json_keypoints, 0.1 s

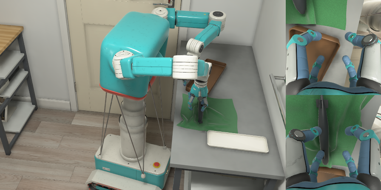R 374 -119 67, -1 0 -100, -83 55 1, 63, tips 0 -38 123, 38 0 123, 0 38 123, -38 0 123. L 302 57 76, -1 0 -100, -56 -83 0, 62, tips 0 37 123, 38 0 123, 0 -38 123, -38 0 123. Base. Camera 514 -1454 1114, -24 76 -60, 95 32 2
{"right": {"points": [375.3, -118.9, 186.7, 408.6, -141.7, 66.3, 339.6, -95.8, 67.1], "thumb": [0.0, -38.3, 123.3], "index": [37.7, 0.0, 123.3], "middle": [0.0, 38.0, 123.1], "ring": [-37.9, 0.0, 123.4]}, "left": {"points": [303.0, 56.1, 196.1, 279.1, 22.8, 76.2, 324.8, 90.5, 76.1], "thumb": [0.0, 37.5, 122.8], "index": [37.7, 0.0, 123.2], "middle": [0.0, -37.6, 123.4], "ring": [-37.6, 0.0, 123.2]}, "base": [0.0, 0.0, 0.000]}

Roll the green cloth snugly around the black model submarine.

{"right": {"points": [356.4, -161.4, 187.3, 389.3, -184.2, 66.9, 320.5, -138.3, 67.8], "thumb": [0.0, -38.0, 123.4], "index": [38.2, 0.0, 123.6], "middle": [0.0, 37.7, 123.1]}, "left": {"points": [311.9, 20.2, 190.8, 288.2, -13.0, 70.8, 333.8, 54.5, 70.8], "thumb": [0.0, 37.7, 122.9], "index": [38.1, 0.0, 123.2], "middle": [0.0, -37.9, 123.4], "ring": [-38.0, 0.0, 123.2]}, "base": [0.0, 0.0, 0.001]}
